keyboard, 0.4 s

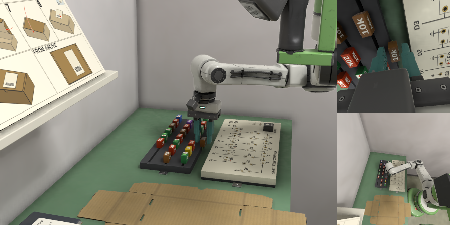R 110 512 1341, 0 100 0, 95 0 -32, 29. Base. Camera 530, 0 30 95, 100 0 0

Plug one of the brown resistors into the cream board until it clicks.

> f3 x29
